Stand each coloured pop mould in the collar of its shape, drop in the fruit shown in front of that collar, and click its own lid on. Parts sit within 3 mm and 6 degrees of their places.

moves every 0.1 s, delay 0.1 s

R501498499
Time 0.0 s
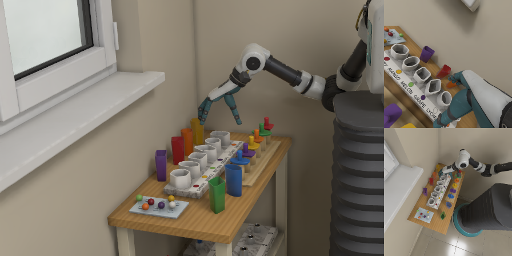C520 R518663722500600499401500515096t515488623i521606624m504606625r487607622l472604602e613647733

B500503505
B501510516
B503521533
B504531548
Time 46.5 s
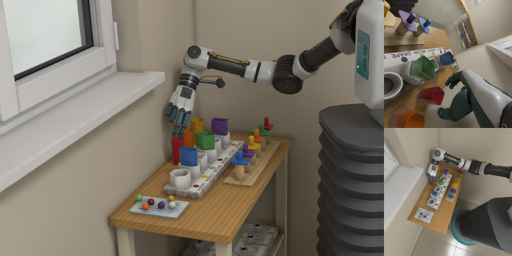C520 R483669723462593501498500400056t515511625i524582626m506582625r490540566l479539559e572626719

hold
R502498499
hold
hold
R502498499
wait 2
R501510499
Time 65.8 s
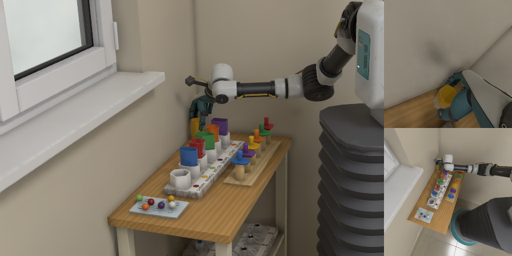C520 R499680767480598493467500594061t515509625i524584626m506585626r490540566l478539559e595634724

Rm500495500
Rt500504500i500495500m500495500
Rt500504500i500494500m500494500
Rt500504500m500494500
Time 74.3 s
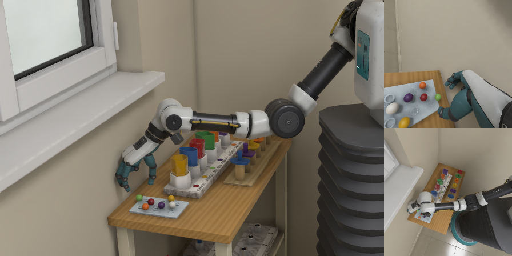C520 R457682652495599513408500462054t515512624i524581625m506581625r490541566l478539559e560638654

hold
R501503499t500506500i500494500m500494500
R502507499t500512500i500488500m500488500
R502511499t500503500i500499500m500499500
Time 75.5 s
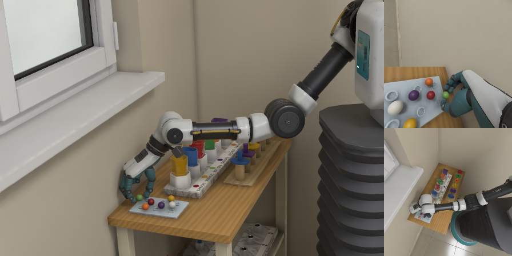C520 R457692652495599513408500462027t515528624i524569625m506569625r490540566l478539559e560638654

Rt500496501
Rt500496501r500501500
Rt500503500i500495500m500495500
hold
Rt500504500i500495500m500495500
Rt500504500i500495500m500495500
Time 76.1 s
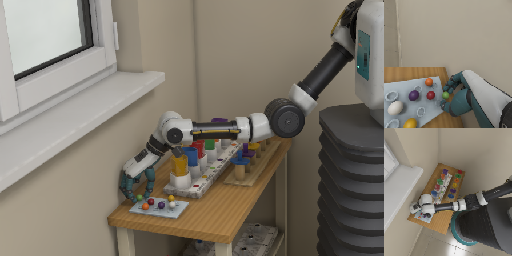C520 R457692652495599513408500462022t515528624i524565625m506565625r490540566l479539560e560638654

Ri500495500m500495500
Rt499499500i500495500m500495500
Ri500494500m500495500
Ri500494500m500499500
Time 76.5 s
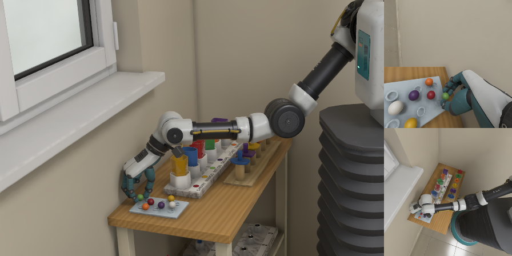C520 R457692652495599513408500462016t516530624i524560626m507560625r490540566l479539560e560638654

Rt500504499i500499499m500499499r500500499l500500499
Rt500507499i499499499m500499499r500500497l501500497
Ri499500499
Rr500500497
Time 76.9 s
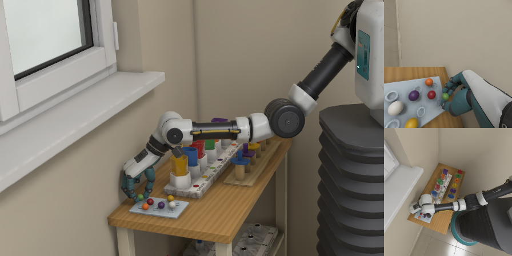C520 R457692652495599513408500462015t515530624i524559626m507559625r490540565l479539558e560638654

R501493499501500501500i499498499r500500497l500500497
R501483499r500500497
R503469500r500500497
R507458503i500497499m500497499r500501498l500501499
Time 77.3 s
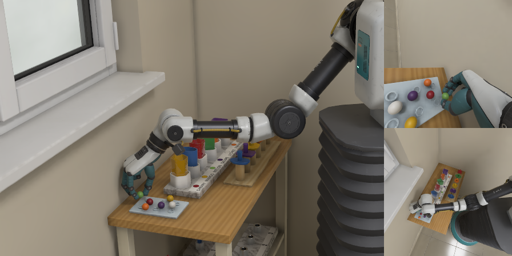C520 R457688652494599513408500462014t515531624i523560625m507560625r490540561l479539555e560639654

R515453508500499500500
R524454513500497500500
R533461520500496499500
R540470525500495499500
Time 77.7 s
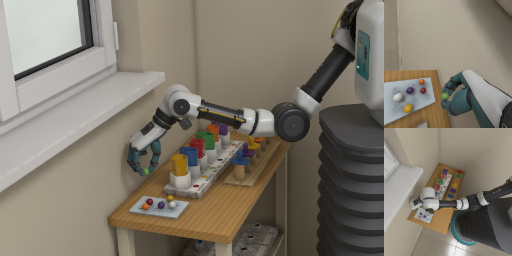C520 R464671656493599513409499460014t515531624i524560625m507560625r490541560l479540554e563641655

R543480529500495499500
R545487532500494500500
R543493536500494500500
R540497541500494499500
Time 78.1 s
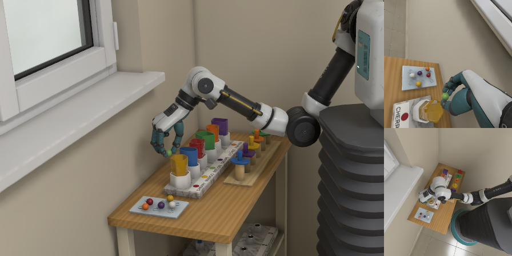C520 R480663668492599513412499453014t515531624i524560625m507560625r490541560l479540554e573649665

R535499545500493499500
R530499547500493499500
R525500548500493499500
R521501548500494499500
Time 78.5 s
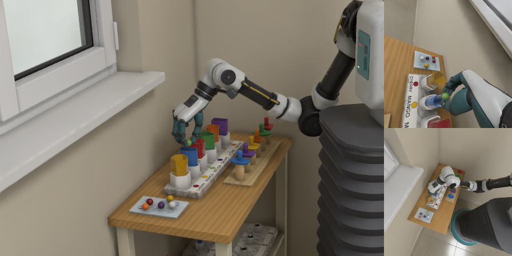C520 R494663686492599512416500445014t515531624i524560625m507560625r490541560l479540554e586651692

R516504541500495500500
R510506528500496500500
R505506515
R501503506500499500500
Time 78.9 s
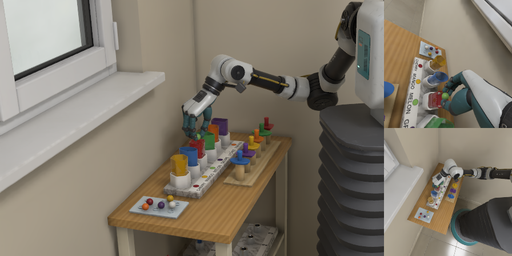C520 R499666701491599512420500440014t515531624i524560625m507560625r490541560l479540554e597640718

hold
hold
hold
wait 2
R500499498
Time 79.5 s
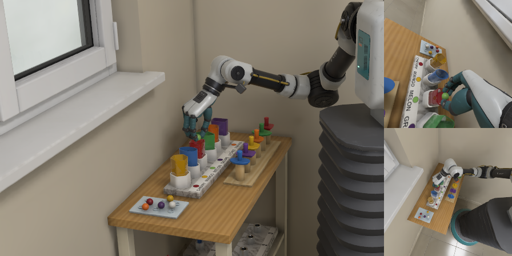C520 R499667702491599512421500439014t515531624i524560625m507560625r490541560l479540554e598638720

Rt501505499r499501499l500501499
hold
hold
R499498499
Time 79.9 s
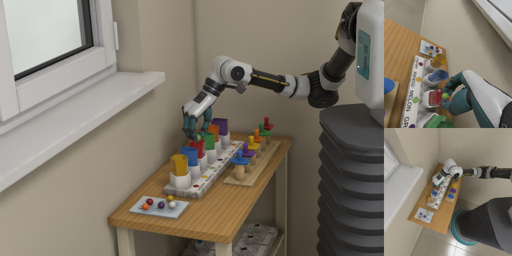C520 R499667702491599512421500439014t516531624i524560625m507559625r490542559l478541553e598639720

R498498499
R498499499
R499499499
hold
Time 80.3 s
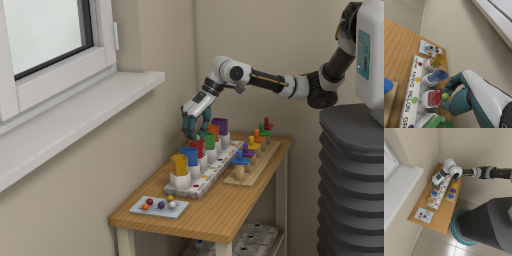C520 R498667702492599512421500439014t516531624i524560625m507559625r490542559l478541553e597639719

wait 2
Rt500503499i500499499m500499499
R500497498t499500500i500499500m500499500
Rt500498500i500502500m500502500
R500496497t500496500i500504500m500504500
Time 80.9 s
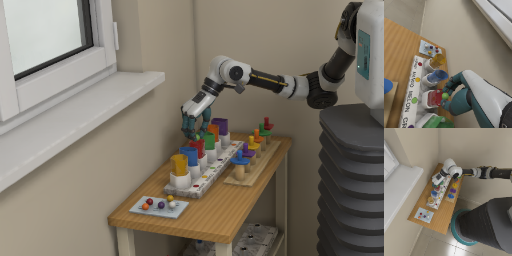C520 R498666702491599512421500439015t515530625i524560625m507560625r490542559l478541553e597639719

R497492489499500499500t500492500i500510500m500510500r500500502l500500501
R493488479497500498500t500495500i500508500r500500503l501498503
R486488463495500497500t500498500r500501503
R482492452494500496500m500502500r500500502l500500503
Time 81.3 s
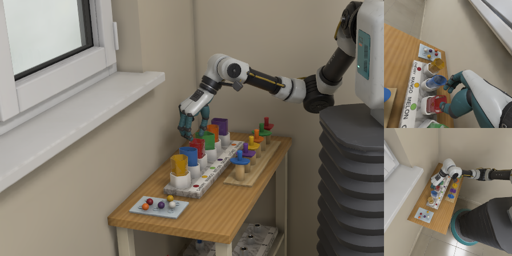C520 R497664697493599509420500439030t515523625i524569625m507569625r490542561l478540555e593641715

R480495445494500495500r500500502l500500502
R480498445494500494500r500500502
R480500445494500495500r500500502l501499502
R481504447494500495500
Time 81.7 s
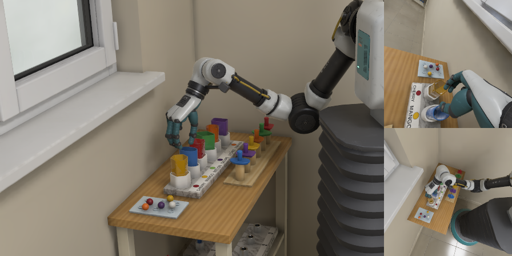C520 R489663675500600500420500439030t515524625i524569625m507570625r490542563l478540558e579648691

R482511449494500496500r500499501
R484519452494500496500r500499501l500500501
R487530461495500497500
R491537471496500498500r500499501
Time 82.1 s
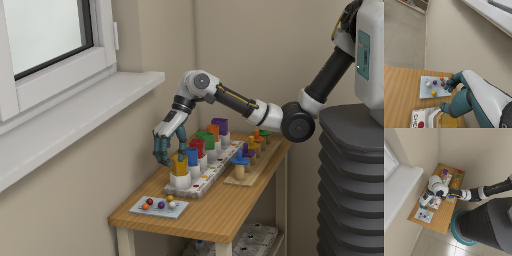C520 R481668655507599492421500439030t515524625i524569625m507570625r490541565l479539559e570647671

R495536484498500499500
R499527493
R500514498
hold
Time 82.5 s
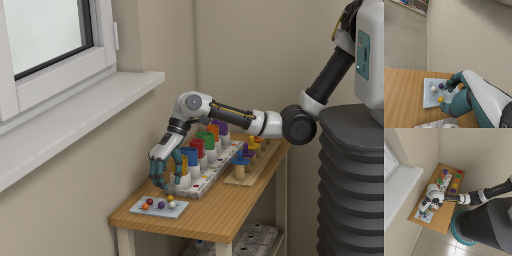C520 R479682649509599489421500439030t515524625i524569625m507570625r490540566l478539560e570647665

hold
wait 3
R502498499
hold
hold
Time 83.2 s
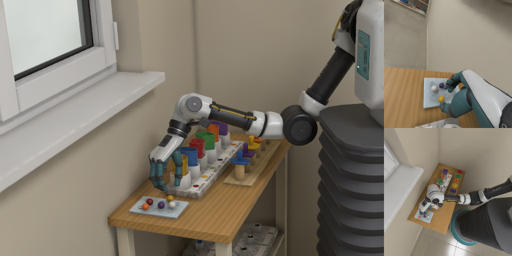C520 R479682649508599489421500439030t515524625i524569625m507570625r490540566l478539560e571647664

hold
R500509500
R499518501
R500523501
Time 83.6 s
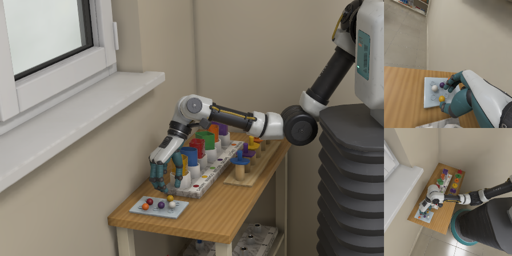C520 R479685649508599489421500439030t515524625i524569625m507570625r490540566l478539560e571648664

R500519500500500500500
R501512499
hold
hold
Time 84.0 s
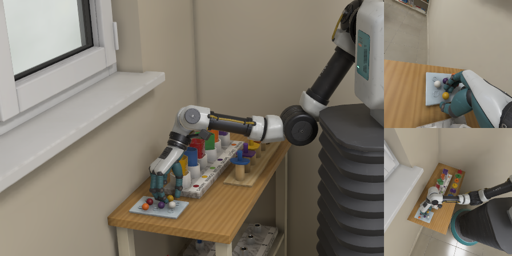C520 R479692650509599489421500439030t515524625i524569625m507569625r490540566l478539560e571648665

Rm499500500
Rt500505500i500496500m499496500
hold
Rt499505500i500496500m500496500
